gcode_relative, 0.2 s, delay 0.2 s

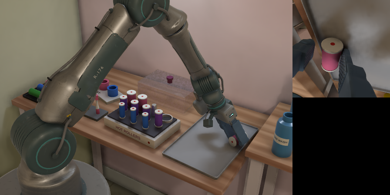R 618 -237 27, 31 -33 -89, 41 89 -19, 48. Base. Camera -367 -624 780, 68 53 -51, 60 -80 -2

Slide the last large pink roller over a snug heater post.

G91 G1 X0.5 Y0.4 Z-0.4 A0.0 B0.0 C0.0 S7.8
